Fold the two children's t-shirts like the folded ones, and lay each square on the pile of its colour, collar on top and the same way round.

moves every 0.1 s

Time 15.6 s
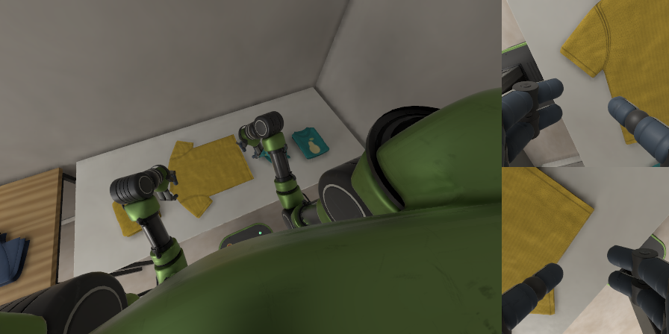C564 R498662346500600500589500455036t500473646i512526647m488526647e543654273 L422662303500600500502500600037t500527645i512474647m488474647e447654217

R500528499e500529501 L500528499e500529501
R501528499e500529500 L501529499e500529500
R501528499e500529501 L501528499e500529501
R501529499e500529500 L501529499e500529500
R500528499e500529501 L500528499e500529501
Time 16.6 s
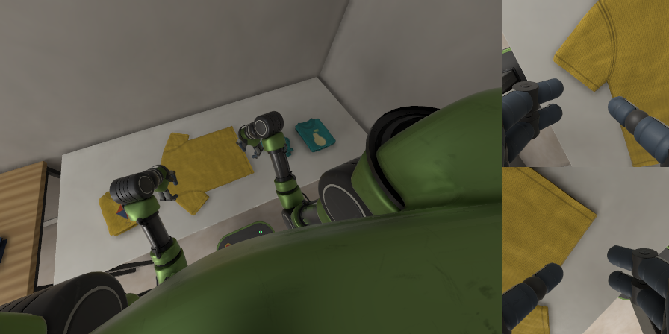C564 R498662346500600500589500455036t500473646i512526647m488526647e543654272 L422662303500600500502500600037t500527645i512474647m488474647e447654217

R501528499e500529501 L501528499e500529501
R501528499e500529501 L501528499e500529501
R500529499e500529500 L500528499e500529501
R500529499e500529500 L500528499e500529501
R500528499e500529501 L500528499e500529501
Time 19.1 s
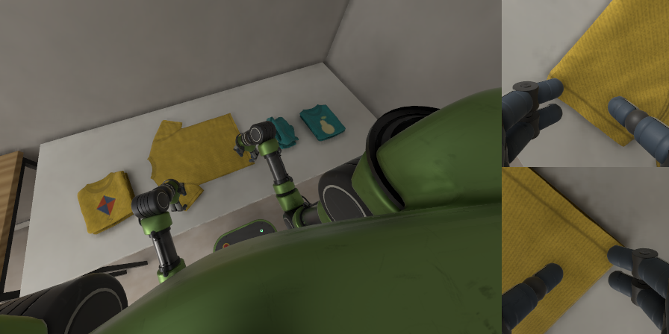C564 R494679349501600500593499463036t500473646i512526647m488526647e544654270 L426679296500600499498501600037t500527645i512474647m488474647e452651201

R500516500 L502515497
R500514500 L501514499
R501512499500500500500 L501512499
R500508499 L500509500
hold
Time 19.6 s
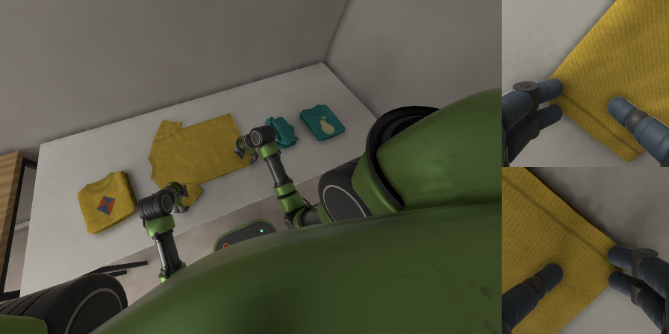C564 R494684350500600500593500463036t500473646i512526647m488526647e545654268 L426684295500600500498500600037t500527645i512474647m488474647e452650198

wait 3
R501500499
hold
R500500500 L500500500
R500500500
hold
R500500500
hold
hold
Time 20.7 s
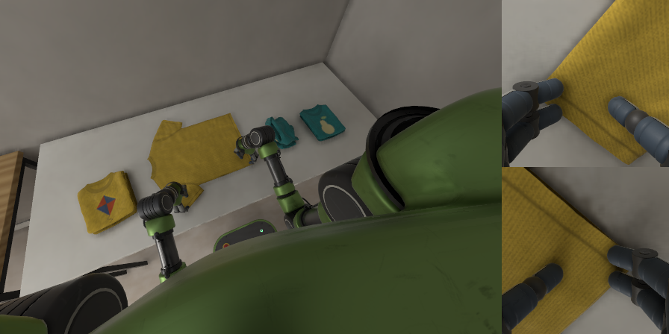C564 R494685350500600500593500463036t500473646i512526647m488526647e545654268 L426685296500600500498500600037t500527645i512474647m488474647e452650198

R501501499 L501501499
R501502499 L501502499
hold
R500501499
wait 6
R500501499 L500501499
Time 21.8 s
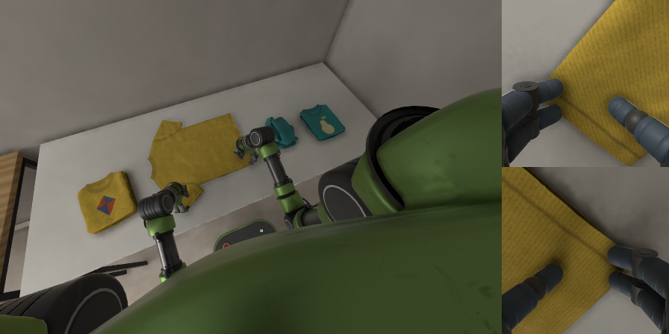C564 R494686350500600500593500463036t500473646i512526647m488526647e545654268 L426685296500600500498500600037t500527645i512474647m488474647e452650198

R500502499 L500503499
hold
hold
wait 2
R498501500t500505500i500496500m500495500 L500501502t500496500i500505500m500504500
R497501501i500495500 L500501503t500495500m500505500
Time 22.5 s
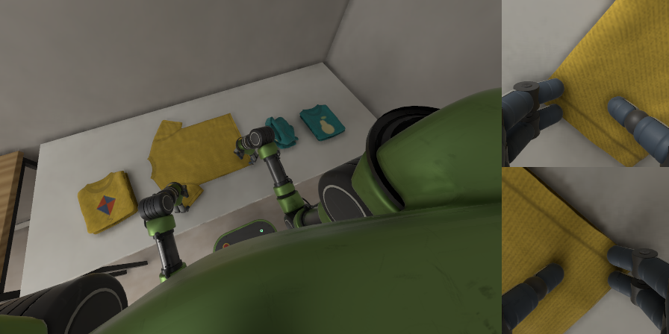C564 R494686350500600500593500463033t500475646i512525647m488524647e545654268 L426686296500600500498500600034t500526645i512476647m488475647e452650198

R496501501t500505500i500495500m500495500 L500501505i500505500
R496501501t500506500i500495500m500495500 L500501505t500495500i500505500m500505500
R496501501t500505500i500495500m500495500 L500501505t500495500i500505500m500505500
R496501501t500505500i500495500m500495500 L501501504t500496500i500505500
R496501501t500505500i500495500m500495500 L501501504t500496500i500505500m500504500
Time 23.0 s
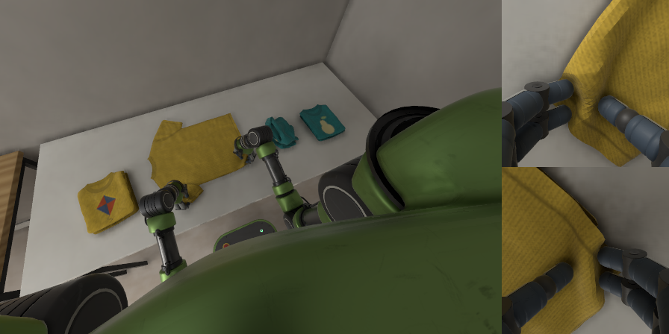C564 R492686351500600500593500463018t500482646i512518646m488517647e545654270 L426686298500600500498500600020t500519645i512483647m488482646e451651200

R496501501t500505500i500495500m500495500 L500501504t500496500i500505500m500504500
R496501501t500505500i500496500m500495500 L500501504t500496500i500505500m500504500
R496501501t500505500i500496500m500494500 L500501503t500496500i500505500m500504500
Rt500505500i500496500m500494500 L500501503t500496500i500505500m500504500
Rt500505500i500496500m500494500 Lt500496501i500505500m500504501
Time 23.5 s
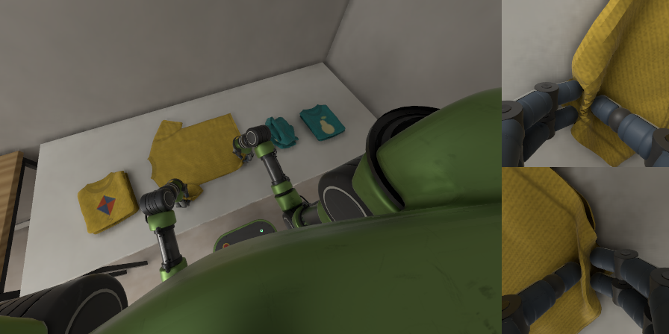C564 R490686351500600500593500463004t500489646i512512646m488510647e544654271 L426686300500600500498500600007t500513645i512490647m488488646e451651202

R500501500t500505500i500496500m500494500 Lt500496501i500505500m500504501
Rt500505500i500496501m500494500 Lt500496500i500505500m500504500
Rt500506499i500496500m500494499 Lt500495500i500505500m500505500
Rt500501499i500494500m500492499 Lt500495500i500505500m500505500
Ri500493499m500497499 Lt500495500i500506500m500505500
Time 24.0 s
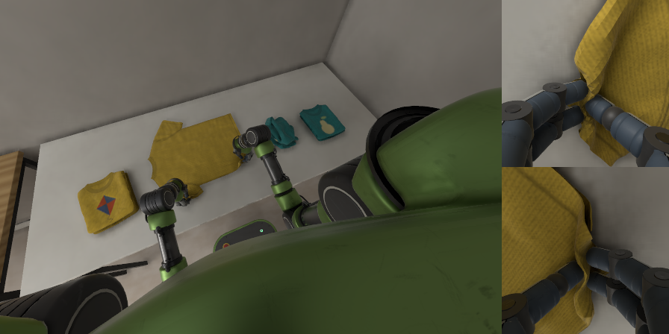C564 R490686351500600500593500463000t500490647i512509648m488507648e544654271 L426686300500600500498500600000t500508646i512494648m488493647e451651202

Ri500493499 Lt500500499m500505500
Ri500493499 Lt500500499i500506499m500506500
Rt500507497i500495498m500493497 Lt500492497i500507497m500505498
Rt500517492i500488494m500485493 L500502500t500481492i500513493m500511494
Rt500526486i500482490m500478489 Lt500472485i500520489m500517490
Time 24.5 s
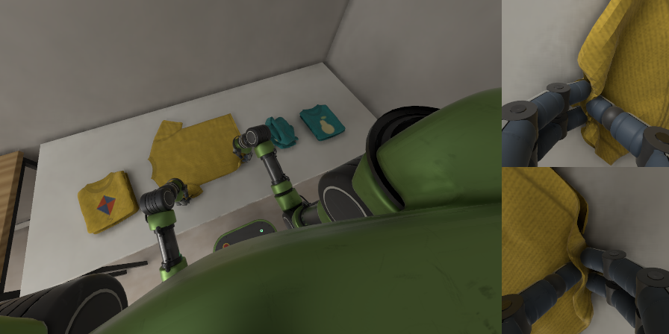C564 R490686352500600500593500463000t500489646i512505647m488506648e544654271 L426686300500600500498500600000t500508646i512496648m488496647e451651202

Rt500528483i500480488m500476487 Lt500471483i500522487m500519489
Rt500527484 Lm500519489
Ri500481489
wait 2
R500498500 L499491501
R499494501 L498481504
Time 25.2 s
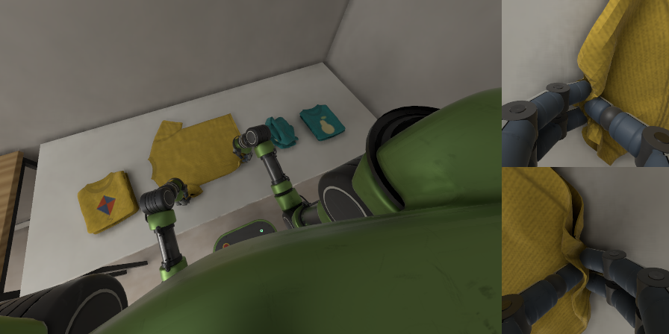C564 R490686351500600500593500463000t500490645i512504646m488506648e544654271 L426685300500600500498500600000t500507646i512496647m488496646e451651202

R499491503 L496471508
R498488504 L495467511
R498488504 L493466514
R498488505 L492468516
R498488506 L491469519
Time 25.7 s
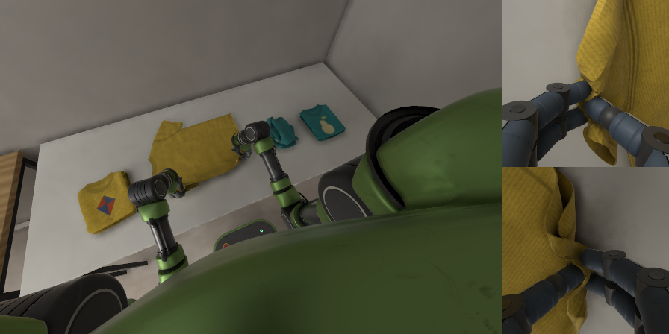C564 R490682353500600500593500463000t500491645i512504646m488505647e543654273 L424673305500600500498500600000t500507646i512496647m488496646e448653211

R498489507 L491471521
R497489508 L490473523
R497490508 L489475525
R496491508 L488477527
R496492509 L488479529
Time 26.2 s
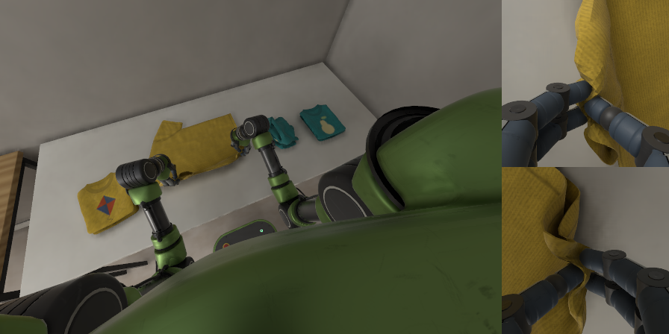C564 R488678356500600500593500463000t500491645i512504646m488505647e541653277 L420663315500600500498500600000t500507646i512496647m488496646e443654227

R496493510 L487482530
R496493510 L487485531
R496494511 L486488531
R496495511 L486491532
R496497510 L485495532
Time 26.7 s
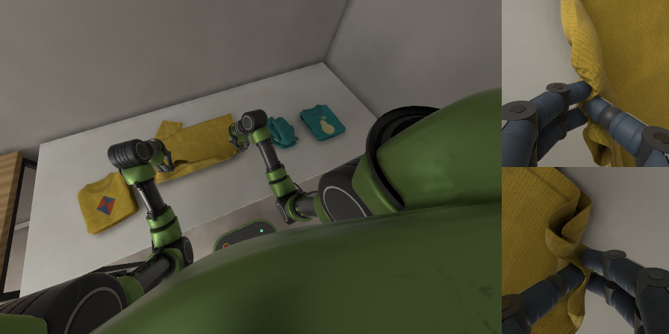C564 R487676361500600500593500463000t500491645i512504646m488505647e538652282 L414658327500600500498500600000t500507646i512496647m488496646e438652242

R496497510 L486498531
R497498507 L490499522
L495499512
hold
hold
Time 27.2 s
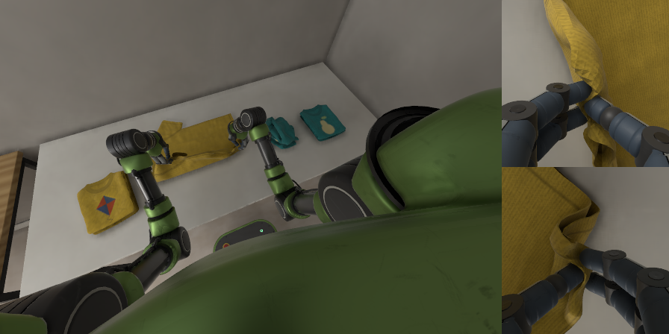C564 R486675363500600500593500463000t500491645i512504646m488505647e537652285 L411657334500600500498500600000t500507646i512496647m488496646e435650249

hold
hold
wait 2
R500499500 L500500501
R499500502 L496502509
R497500506 L492504519
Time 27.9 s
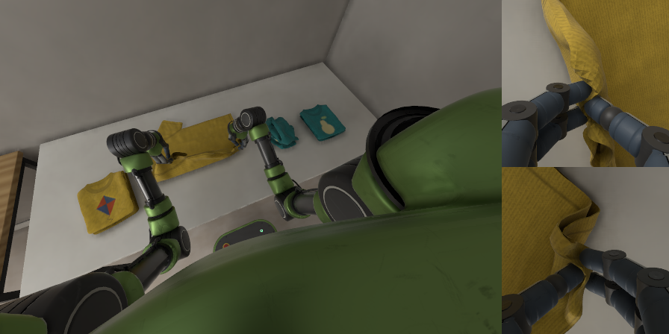C564 R485675364500600500593500463000t500491645i512504646m488505647e537652285 L410658336500600500498500600000t500507646i512496647m488496646e435650250

R496501509 L488508526
R496502510 L487511529
R496503509 L487514529
R497503509 L488516528
R497504508 L489518526
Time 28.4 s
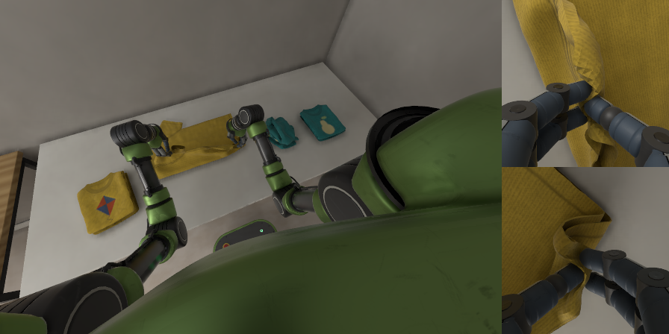C564 R484676367500600500593500463000t500491645i512504646m488505647e536651288 L406662346500600500498500600000t500507646i512496647m488496646e432647257

R497506508 L489521524
R497507507 L490524521
R497508506 L491526519
R498508505 L492528517
R498508504 L493529515
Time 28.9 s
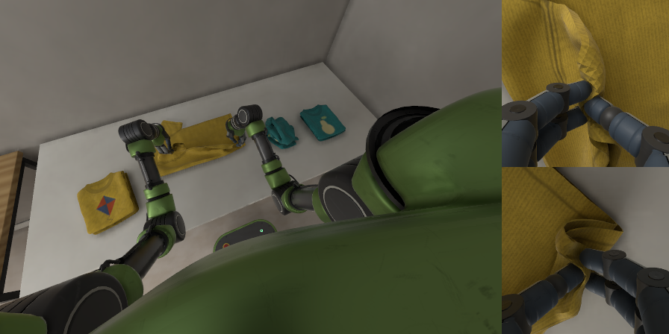C564 R483679370500600500593500463000t500491645i512504646m488505647e535650290 L402673356501600500498500600000t500507646i512496647m488496646e430645261

R499509504 L495530512
R499509503 L496529509
L498522505
hold
hold
